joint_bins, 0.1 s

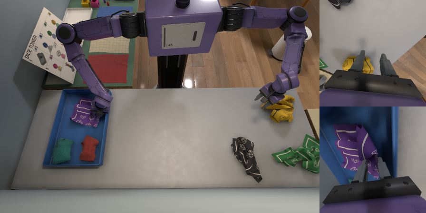R joints 118 91 30 117 -101 -94 72, 348 -504 820, -3 -45 -89, 7 89 -45, 31. L joints 126 91 46 116 56 99 -72, 408 415 933, 0 0 -100, -92 -38 0, 45. Torso joints 776. Base. Camera 766 -151 1757, -42 2 -91, 8 100 -1

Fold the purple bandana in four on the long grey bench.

133 140 136 132 136 119 120 92 128 128 128 128 128 128 128 122 128 128 128 128
